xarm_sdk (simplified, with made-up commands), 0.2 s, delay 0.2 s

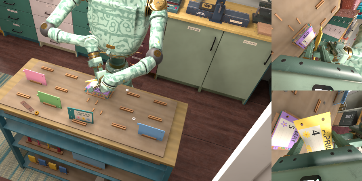R 386 33 171, 44 46 -77, 54 55 64, 94. L 444 46 205, -54 -54 -64, -45 -46 77, 24. Base. Camera 1346 463 1166, -68 -15 -72, -31 95 10
right.set_servo_cartesian([385.8, 32.5, 170.6, 140.3, -0.3, 135.8])
right.set_gripper_position(728)
left.set_servo_cartesian([444.4, 45.9, 205.0, 130.1, 0.1, -44.5])
left.set_gripper_position(188)
base.move(0.0, 0.0, 0.0)

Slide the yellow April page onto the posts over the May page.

right.set_servo_cartesian([382.0, 29.3, 164.9, 143.4, -1.5, 132.2])
right.set_gripper_position(725)
left.set_servo_cartesian([460.9, 61.9, 225.4, 130.1, 0.2, -44.6])
base.move(0.1, 0.2, 0.0)
